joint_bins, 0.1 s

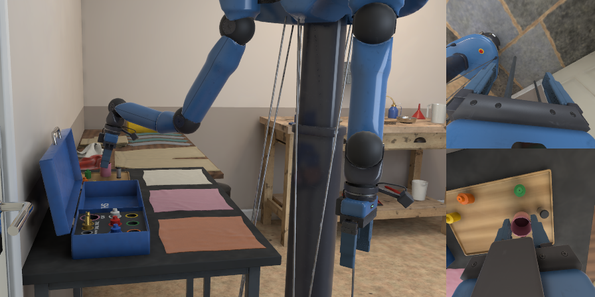R joints 86 25 75 9 -90 -43, 154 -759 66, 18 -17 -97, -67 -74 0, 41. L joints 17 3 108 0 -111 -106, 430 320 72, 0 0 -100, 100 0 0, 94. Torso joints 731. Base. Camera 1352 588 455, -82 -54 -18, -56 83 3

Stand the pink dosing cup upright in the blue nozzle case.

128 129 136 128 120 130 104 128 128 128 128 128 128 255 128 128 128 128
